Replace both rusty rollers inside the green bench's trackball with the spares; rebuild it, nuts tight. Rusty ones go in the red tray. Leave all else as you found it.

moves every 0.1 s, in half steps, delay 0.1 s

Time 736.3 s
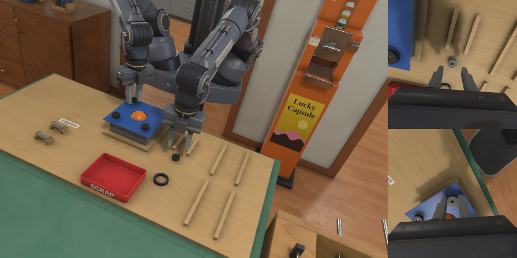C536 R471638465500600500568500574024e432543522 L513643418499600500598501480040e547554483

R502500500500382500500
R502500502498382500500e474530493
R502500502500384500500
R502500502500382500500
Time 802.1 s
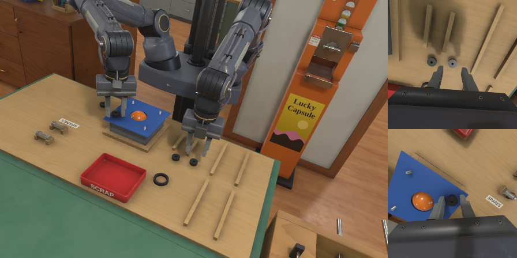C536 R462638441500600500405500470033e421571508 L526643415500600500598500480040e555552481

R502498502500544500500e502500498
R502498502500582500500
R502498502500600500500
R502496500500604500500e510484500
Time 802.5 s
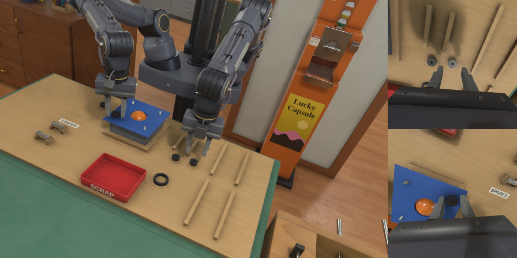C536 R462638441500600500400500502033e422570508 L526643415500600500598500480040e555552481

R502498502500602500500
R500498502500604500500
R502498502500604500500e510486499
R502498502500596500467
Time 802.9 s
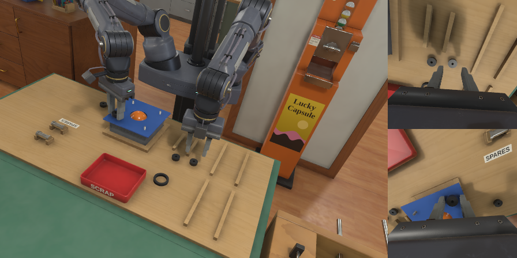C536 R462638441501600500431500572033e424565509 L526643415500600500598500480040e555552481

R502498502500560500500
hold
hold
R500498502500500500500
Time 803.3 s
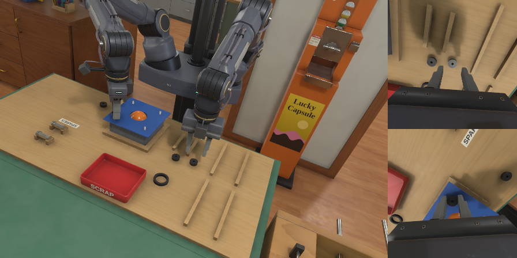C536 R462638441500600500470500596024e425563509 L526643415500600500598500480040e555552481

hold
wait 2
R500498502500456502500
R502498502500412502500
R502498502500400500500e488526495
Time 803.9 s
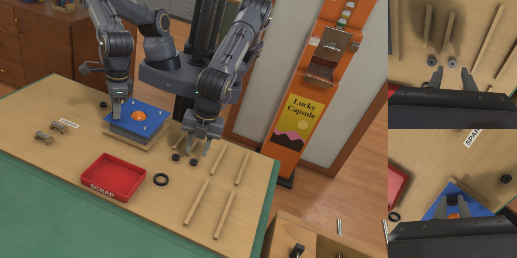C536 R462638441500600500457500590023e425564509 L526643415500600500598500480040e555552481

R500498502500398500500
R500498502500398500500
R502500502498398500500
R502500502498398500500e490524496
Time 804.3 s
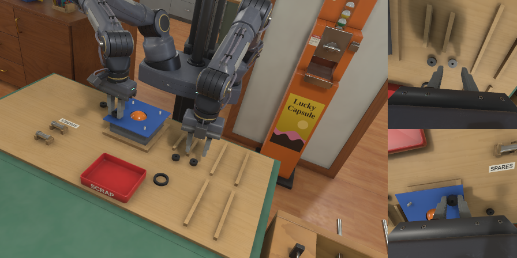C536 R462638441500600500406500534023e423568508 L526643415500600500598500480040e555552481

R500498502500404500500
R500492502500442500500
R502488502500480502500
R502490502
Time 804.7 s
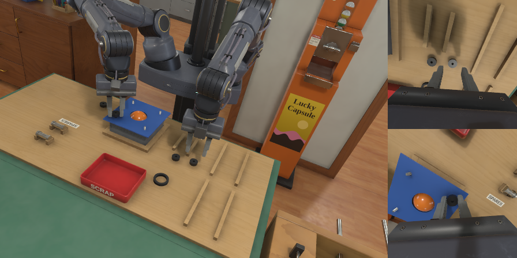C536 R462638441501600500404501472023e421571508 L526643415500600500598500480040e555552481

R502494500500500500500
hold
hold
R502492502 L501492514490492509500
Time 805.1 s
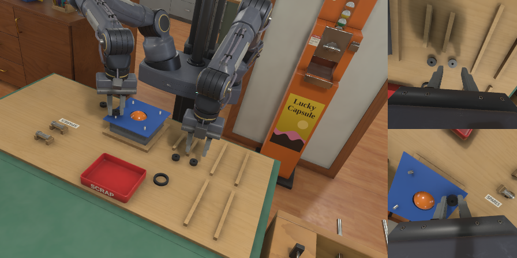C536 R462636441500600500404500471023e422571508 L526643415500600500598500480040e555552481

R502482502 L501486528479484521496
R500474504498504500500 L502478542470476531500
R494474506500510500500 L503474552466470540493
R475474513500534500500 L505470558463468550500
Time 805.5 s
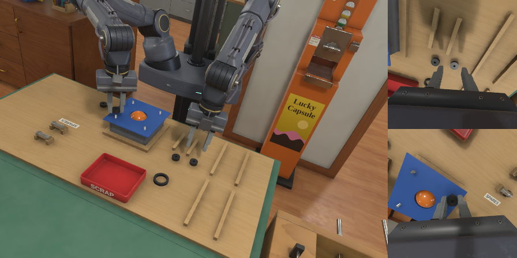C536 R462633441500600500404500472023e422569509 L526641420487598486599512490040e562541489

R459474520500562500500e483480529 L503470560465468554500
R453482524500572500500e480482531 L503470556469470551497
R455492520500566500500e485484529 L504474548476478543500
R457496518500564500500e487484527 L504478542480480541497
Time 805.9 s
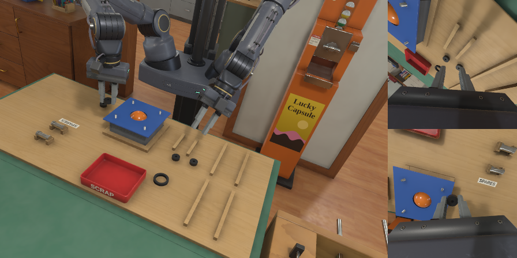C536 R454628444500600500401500510023e419565514 L527634433459580456588548505030e582530503

R457502520500568500500e487486527 L500478546480480545500e603536491
R451512524500576500500e487486529 L493476554477482553500e585548480
R447528525502576500500e485494527 L481480563477484561500e570570453
R453548522500568500500e483504519 L468486571479486567500e552604415
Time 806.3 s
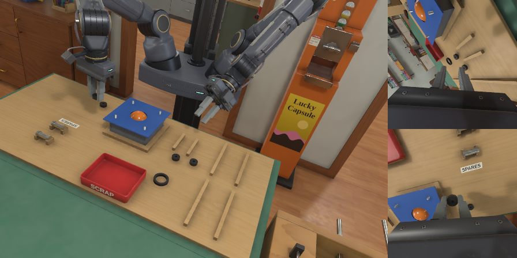C536 R444629448500600500420500559023e416561521 L527630443445555437566575507027e604537502

R465564516500554500500e484514509 L457498568483490563497e512630384
R477574511500536500500e486524499 L443518563489492554500e454642370
R488574507500520500500e488530491 L429534557494496544500e418656378
R494564506500510500500e491530490 L419546554496498538500
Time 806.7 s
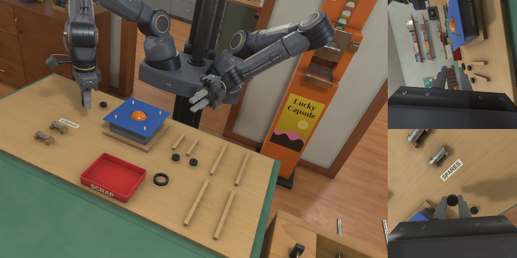C536 R436643452501600500450500587023e412564524 L518629457434518427526597501024e606561480

R498546504 L420548546498498530500
R500526502 L429536520499498520500
R502512502500500500517 L440522497499498512500
L457510482500500506500
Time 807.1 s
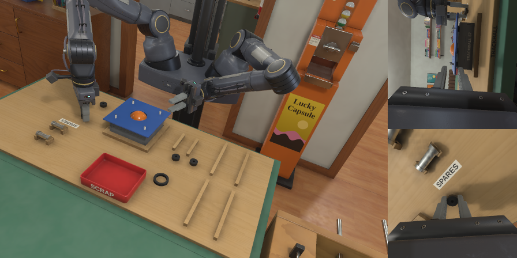C536 R435654452501600500454500589023e410568522 L501639466433502426503600500024e587594464

L473502477
L485498481
L492498492500500500476
L498500498
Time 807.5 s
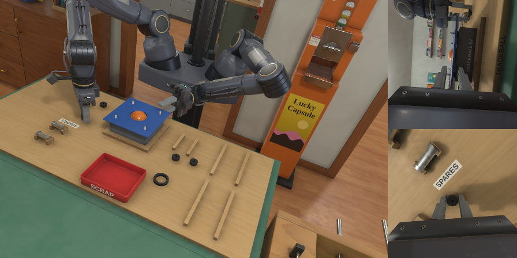C536 R435654452501600500454500589034e410569522 L494640461433500426500600500024e583596463

hold
hold
L502498502
hold
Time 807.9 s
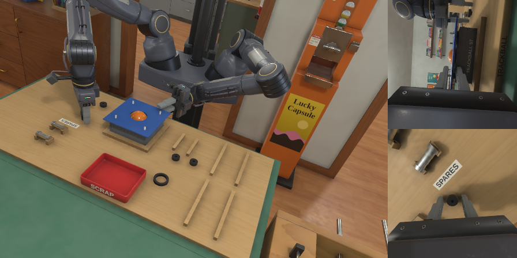C536 R435654452501600500454500589040e410569522 L493640461433500425500600500010e582596463

R502496502
R502476502
R502454502
R502446500
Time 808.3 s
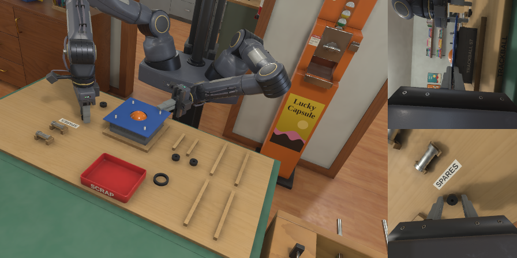C536 R435652452501600500454500589040e411568523 L493640461433500425500600500004e582596463

R502450502
R502470502
hold
R502498500
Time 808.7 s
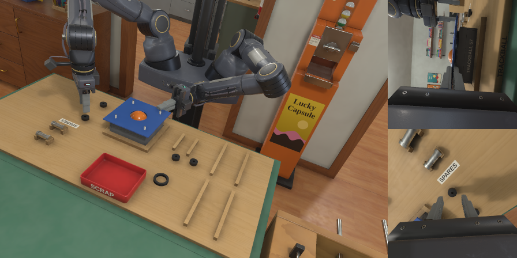C536 R435643452500600500454500589040e412563525 L493640461433500425500600500004e582596463

hold
hold
hold
L502488502
L502476502
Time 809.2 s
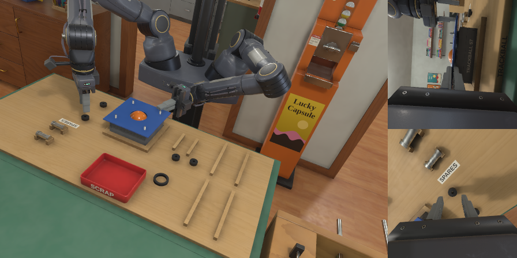C536 R435643452501600500454500589040e412563524 L493640461433500426500600500004e582596463

L500470502
L500472502
hold
L502492502
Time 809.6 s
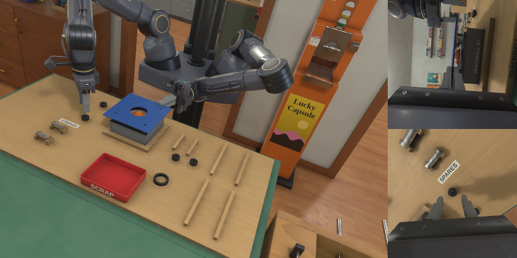C536 R435643452501600500454500589040e412563524 L493635461433501425501600501004e583592464

L502496502498500502500
hold
hold
hold
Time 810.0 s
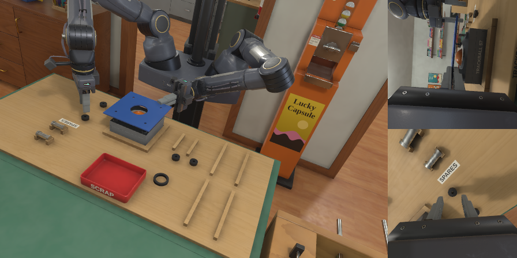C536 R435643452501600500454500589040e412563524 L493634461433500426500600500004e583591464

hold
L502498500
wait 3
R504484502500502502500 L518498493
R514470503500510502500 L541498484
R540464504498530500500 L567496475
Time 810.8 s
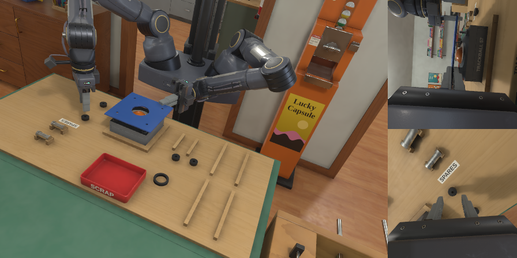C536 R435641452500600500456500590040e413562525 L496634459433500425500600500004e585591464

R566466505500550500496e525478489 L588498468
R592474507500568500500e533476478 L596498465
R606482505500580500494e544474470 L596498463
R614490508500588500500 L596498463
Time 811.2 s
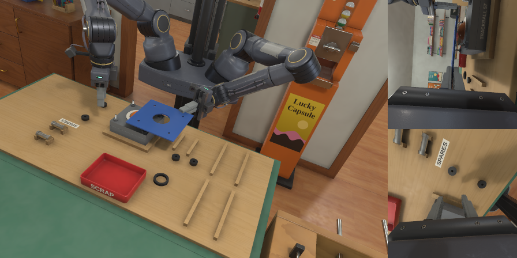C536 R451635453500600500497500600039e418556523 L515634452433500426500600500004e604583470

R616496506500590498500 L594498463
R616496506500590498500 L596498463
R612498508500588500496 L596498463e547458552
R604498507500582500500 L594498465e538462548
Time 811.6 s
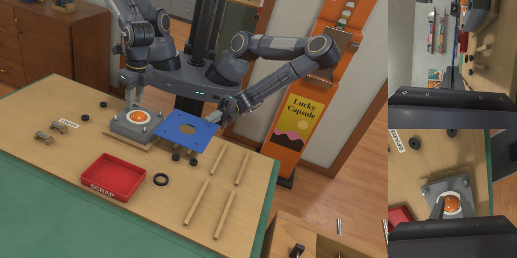C536 R476634454500600500559500581030e431550515 L536634443433500426500600500004e620573483

R596500507500576498500 L594498463
R568500505500556498500 L594498463
R540498504500534500500e523502485 L586498466
R518498503500516500500 L567498475
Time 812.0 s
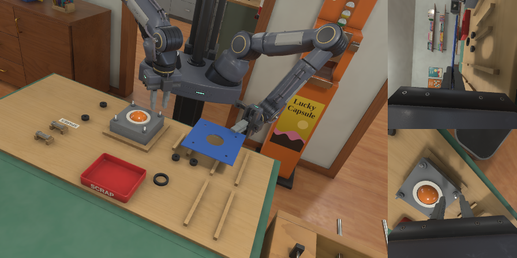C536 R494634455500600500590500543030e443548509 L557634435433500426500600500004e628565493

L547498482
L522496491
hold
hold
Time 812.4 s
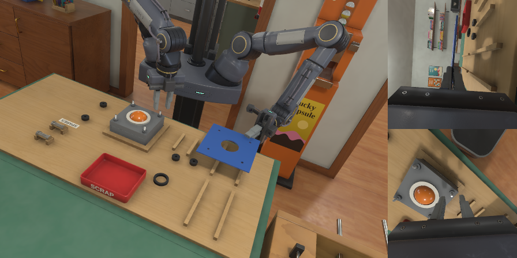C536 R496634455500600500592500539030e445548508 L566634431433500426500600500004e630564497

hold
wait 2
R496500502 L494498504
hold
hold
